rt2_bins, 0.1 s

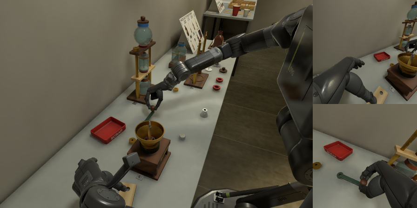R 525 -226 57, 4 37 -93, 99 -14 -2, 14, tips 16 30 124, 25 57 125, 6 61 125, -11 43 56, -22 42 50. L 519 252 162, -5 -56 -83, -92 34 -17, 96, tips 15 12 123, 21 -106 124, 4 -106 125, -13 -107 122, -28 -104 102. Base. Camera 311 547 650, 20 -79 -58, -96 -26 2

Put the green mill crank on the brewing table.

0 127 128 124 128 128 128 254 128 128 128 128 128 128 128 129 129 128 128 128 128 128 128 128 128 128 128 128 128 0 128 128 128 128 128 128 128 128 128 128 128 128 128 128 128 128 128 128
